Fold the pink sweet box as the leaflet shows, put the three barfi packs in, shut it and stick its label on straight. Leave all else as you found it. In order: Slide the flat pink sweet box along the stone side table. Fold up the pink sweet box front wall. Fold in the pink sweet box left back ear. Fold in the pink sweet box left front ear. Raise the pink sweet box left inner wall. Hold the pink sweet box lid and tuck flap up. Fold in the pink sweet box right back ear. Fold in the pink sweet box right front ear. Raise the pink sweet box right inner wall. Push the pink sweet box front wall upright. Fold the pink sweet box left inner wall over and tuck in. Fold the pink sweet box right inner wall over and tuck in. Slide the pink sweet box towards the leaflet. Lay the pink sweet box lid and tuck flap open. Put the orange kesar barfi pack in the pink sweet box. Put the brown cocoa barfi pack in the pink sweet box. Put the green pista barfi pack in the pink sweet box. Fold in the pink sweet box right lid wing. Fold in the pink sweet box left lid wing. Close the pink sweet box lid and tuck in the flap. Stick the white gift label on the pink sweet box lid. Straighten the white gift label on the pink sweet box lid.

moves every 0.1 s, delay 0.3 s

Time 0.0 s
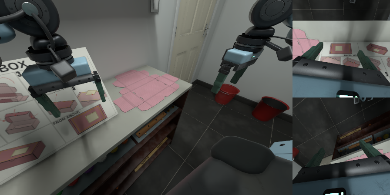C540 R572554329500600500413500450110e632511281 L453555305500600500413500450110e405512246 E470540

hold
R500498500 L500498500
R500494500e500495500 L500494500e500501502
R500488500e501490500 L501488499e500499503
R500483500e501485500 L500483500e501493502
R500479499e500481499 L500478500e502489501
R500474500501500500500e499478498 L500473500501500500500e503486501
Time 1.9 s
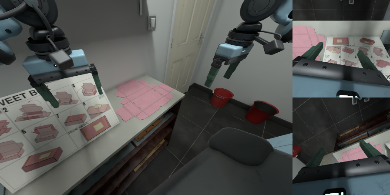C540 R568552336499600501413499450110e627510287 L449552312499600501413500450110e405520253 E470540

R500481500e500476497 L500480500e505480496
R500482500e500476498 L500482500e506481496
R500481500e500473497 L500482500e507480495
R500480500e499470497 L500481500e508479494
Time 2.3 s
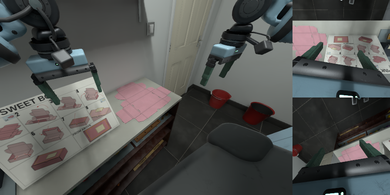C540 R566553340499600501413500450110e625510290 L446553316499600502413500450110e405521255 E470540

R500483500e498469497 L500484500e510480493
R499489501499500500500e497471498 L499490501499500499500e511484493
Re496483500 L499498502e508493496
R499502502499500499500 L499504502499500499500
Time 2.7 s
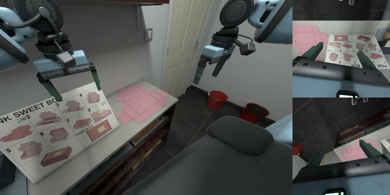C540 R562556347499600501413500450110e620509296 L442557323499600502413500450110e404524260 E470540

L499505501499500500500
hold
hold
hold
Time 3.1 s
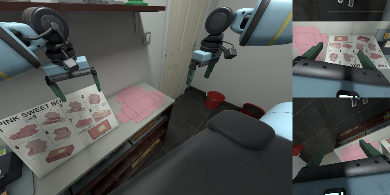C540 R559561351500600499413500450110e617508300 L440562327500600499413500450110e404527262 E470540

E503501
E521505
E551511
E584518
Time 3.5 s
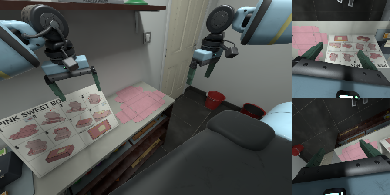C540 R560560351500600500413500450110e617508300 L440561327500600500413500450110e404526263 E470540

E607523
E614524
E601521
E571515
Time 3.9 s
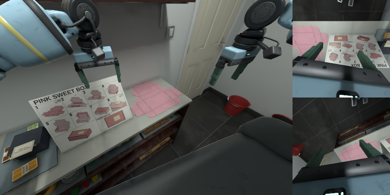C544 R593559329500600500403500478110e633506263 L471560341500600500402500478110e418525290 E487544

hold
hold
hold
hold
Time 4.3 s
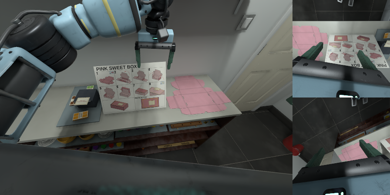C548 R622557291500600500401500514110e636505215 L512558346500600500401500514110e445523316 E508548

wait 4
L502500499500500499500
L504502499499499498500
L506504498498497497500
L508506497498496495500
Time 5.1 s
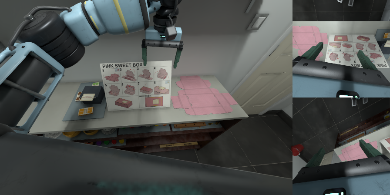C549 R623557289500600500401500515110e635505213 L514558345500600500401500515110e446523317 E509549

L511507497498495494500e497504501
L513508496497494492500e497504502
L515509495496494491500e496505502
L517510494495492490500e496508502
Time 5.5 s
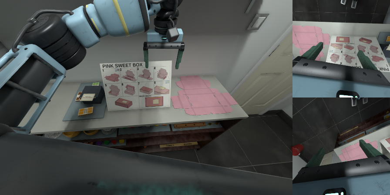C549 R623557289500600500401500515110e635505213 L517560344506600498401507511110e445526318 E509549

L519509494494490489500e496509502
L522509492493489488500e496510502
L523510491491488487500e495511502
L524508490489487486500e494512502
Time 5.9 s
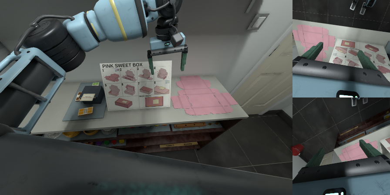C549 R623557289500600500401500515110e635505213 L525564342520598493402520498110e444529318 E509549

L525507490487486486500e494513502
L525506489485484486500e494515503
L526503489484483485500e492515502
L525500490481482485500e492516501
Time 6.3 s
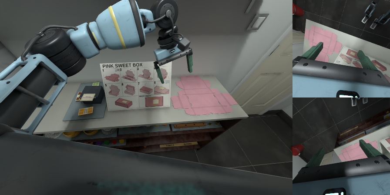C549 R623557289500600500401500515110e635505213 L535568338541590484410537476110e442534319 E509549

L524498491479481485500e492517501
L523497492477481485500e491518501
L521495494474480485500e491518500
L519492497472479485500e491518499
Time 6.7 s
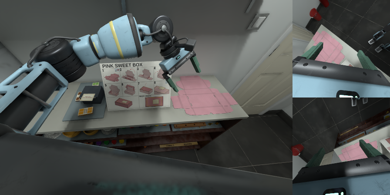C549 R623557289500600500401500515110e635505213 L546569333565573477431544443110e439541320 E509549

L517492500470479485500e491519499
L513493504468479486500e491520499
L509493509467479486500e490520498
L506493512465478485500
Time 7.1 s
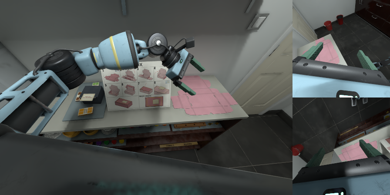C549 R623557289500600500401500515110e635505213 L555567331586546477462525411110e435549320 E509549

L502496516463479486500
L498499519462479486500
L494503522462479485500
L489508525462479485500
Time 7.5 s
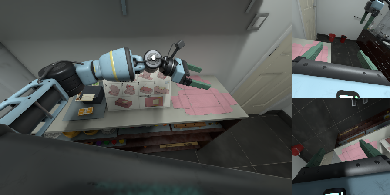C549 R623557289500600500401500515110e635505213 L559564335598517491495479402110e431557319 E509549

L484513526461479485500
L480518526462479485500e490517494
L476524526462478485500e490515494
L473528524464478485500e490516493
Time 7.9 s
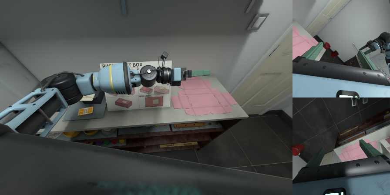C549 R623557289500600500401500515110e635505213 L555566345598498519512427433110e426566316 E509549

L469534522464477485500e490517492
L467535519466477485500e491516492
L464537516467477485500e491515492
L462537513467476484500e492513492
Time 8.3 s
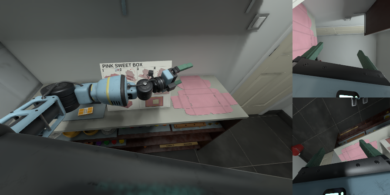C549 R623557289500600500401500515110e635505213 L544578356585498553505401488110e422573313 E509549

L462533510468475482500e494509494
L463529508469474481500e496506495
L466527505470474481500e498505497
L469520502473475481500e500503499
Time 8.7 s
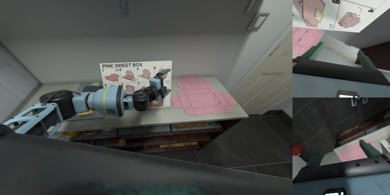C549 R623557289500600500401500515110e636505213 L528593362562514577476409535110e418579310 E509549

L472518499476476482500e500502499
L475514497478476483500e501500500
L478512495480478485500e502499501
L480512493482479486500e501500501
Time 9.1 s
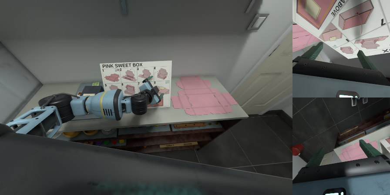C549 R623557289500600500401500515110e635505213 L513604364537536586436443551110e417580308 E509549

L482510491484480488500e501499501
L483508490486481490500e502499501
L485507489487482491500e501499500
L486507489488484492500e501500500
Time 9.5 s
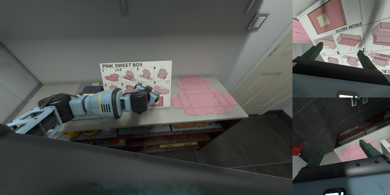C549 R623557289500600500401500515110e635505213 L503610361519554582411474537110e417580309 E509549

L488505490490486494500e500499501
L489505490492487495500e501500501
L491502491493489496500e501499500
L492503491494491497500e500499500
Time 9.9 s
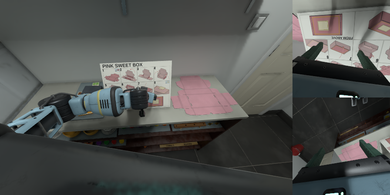C549 R623557289500600500401500515110e635505213 L497613356506568573402492516110e417580309 E509549

L493502493495493498500
L495502495496494499500
L497501497498496499500
L499501498499498499500
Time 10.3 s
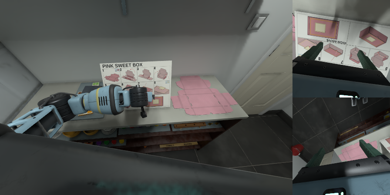C549 R623557289500600500401500515110e635505213 L493614352499575567400499500110e417580309 E509549

hold
hold
hold
R501501500
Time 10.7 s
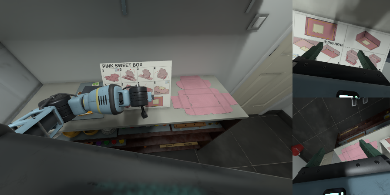C549 R623557289500600500401500515110e635505213 L492614351497577564400500495110e417581309 E509549

R503503499500501500500
R506506498500502500500
R509511496500503500500
R511516495500504500500e508518495
R513521494500506500500e510524495
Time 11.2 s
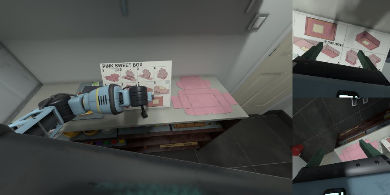C549 R624558289500600500401500517110e636506212 L492615351497577564400500495110e417581309 E509549

R514525494500507500500e510526494
R513530494500507500500e510530495
R510536495499506500500e510535496
R507539497499506500500e509538499
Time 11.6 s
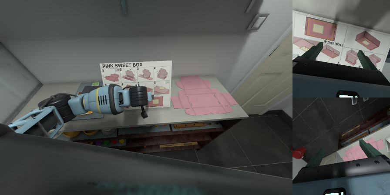C549 R629567286499600500403499525110e640516210 L492614351497577564400500495110e417581309 E509549

R502542500500506500500e507541501
R496543503500505500500e506544504 Le500496502
R489546507500503500500e504548510 L499501500
R484543512501502499500e501547512
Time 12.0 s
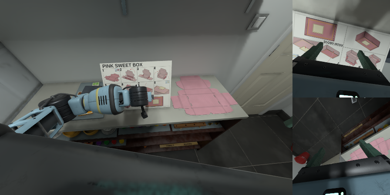C549 R632584285499600500406499534110e644532209 L492614351497577564400500495110e417581309 E509549

R476546515501501499500e498548518
R470538520503499498500e494545523
R463535523504498498500e491544527
R458530526505497498500e488540530
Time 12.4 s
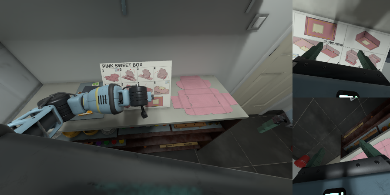C549 R625604290500600500407499537110e644553215 L491615351497577564400500495110e417580309 E509549

R455524528506496498500e485536533
R453517528507495498500e483530534
R450513527507495497500e481527535
R451507526509495497500e480522534
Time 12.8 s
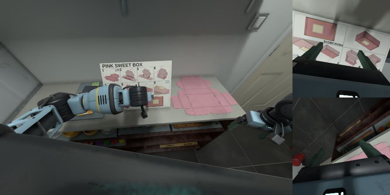C549 R607617301503600508406500533110e639572228 L491614351497577564400500495110e417580309 E509549

R452502524509494498500e481517532
R454499521509494498500e481514530
R459496519509495498500e481510527
R463495515508496499500e483507523
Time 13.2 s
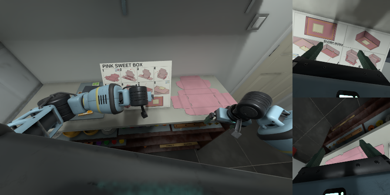C549 R585621313506598520403501525110e631582244 L491615351497577564400500495110e417580309 E509549

R468495512507496499500e485505520
R475495509506497499500e488504516
R481495506504498500500e491502512
R488497504503498500500
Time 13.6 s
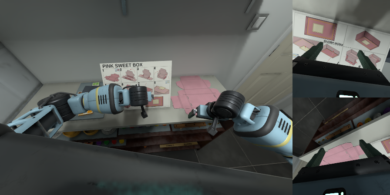C549 R569619320507594532402501518110e623586255 L491615351497577564400500495110e417580309 E509549

R494498502
hold
hold
hold
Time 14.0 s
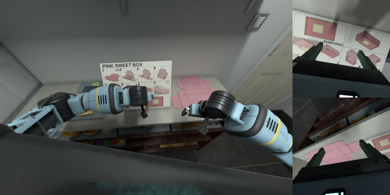C549 R563617322506593537401500516110e620586258 L491614351497577564400500495110e417580309 E509549

hold
B500497501
B500494502
B500491503
B500488504
B500485505
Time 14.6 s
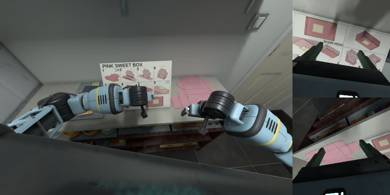C549 R563617322506593537401500516110e621586258 L492615351497577564400500495110e418580309 E509549

B500482505
B500479506
B500477507
B500475508
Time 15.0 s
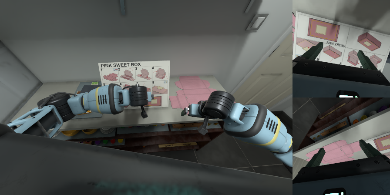C549 R563617322506593537401500516110e622586258 L492615351497577564400500495110e418580309 E509549

B500473509
B501470510
B501468510
B500466510
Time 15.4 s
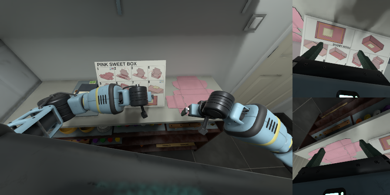C549 R563617322506593537401500516110e622586258 L491615351497577564400500495110e418580308 E509549

B500465511
B500464512
B500463512
B501462512
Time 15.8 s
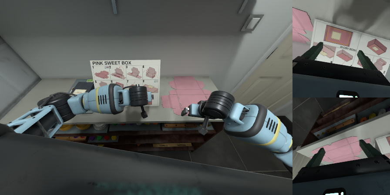C549 R563617322506593537401500516110e622586258 L491615351497577564400500495110e419580308 E509549

B501462512
B500462512
B500462512
B501461512
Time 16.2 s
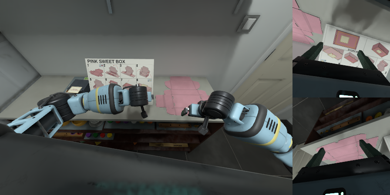C549 R563617322506593537401500516110e622586258 L491614351497577564400500495110e419580308 E509549

B501462512
B500463512
B500463512
B500464511
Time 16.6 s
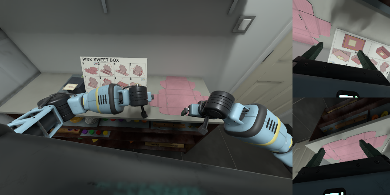C549 R563617322506593537401500516110e622586259 L492614351497577564400500495110e419580309 E509549

B500466511
B501468510
B501470510
B500472509
